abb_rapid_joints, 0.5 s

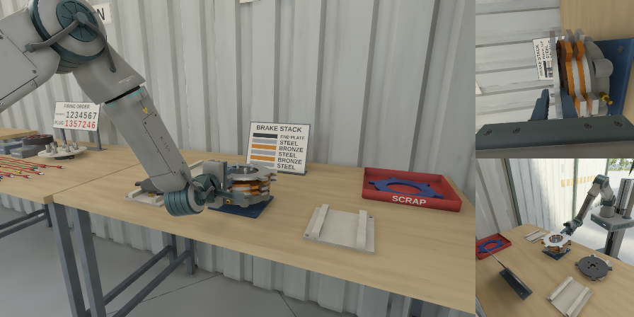R joints -36 52 -18 109 -7 -67 107, 695 285 119, 86 50 -9, -8 -4 -100, 19. Torso joints 512. Base. Camera 287 -326 370, 56 79 -27, 81 -58 -2
MoveAbsJ [-35.7,52.3,-18.0,109.1,-7.5,-66.9,107.2], vmax, fine, tool0;
g_MoveTo 18.7;
Set_torso [511.8];
Set_base [0.0,0.0,0.0];

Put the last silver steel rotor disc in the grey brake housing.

MoveAbsJ [-36.7,48.5,-19.5,114.7,-9.6,-65.9,107.9], vmax, fine, tool0;
g_MoveTo 17.9;
